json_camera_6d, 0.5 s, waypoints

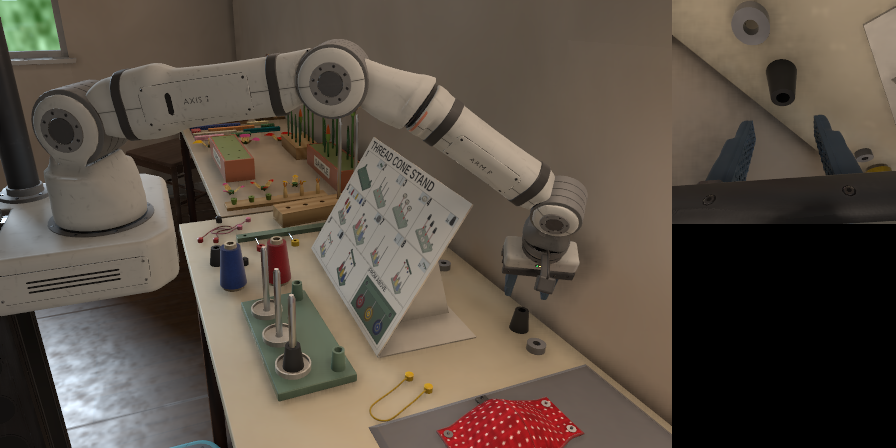R 340 117 935, 7 64 76, -98 -9 16, 50. Base. Camera 576, 1 -91 -41
{"arm": {"position": [0.340, 0.117, 0.935], "rotation": [-0.173, 0.762, -0.624, -0.983, -0.089, 0.163], "gripper": 0.050}, "base": [0.000, 0.000, 0.000]}

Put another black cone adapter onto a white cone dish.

{"arm": {"position": [0.339, 0.167, 0.957], "rotation": [-0.172, 0.762, -0.625, -0.983, -0.087, 0.163], "gripper": 0.050}, "base": [0.000, 0.000, 0.000]}
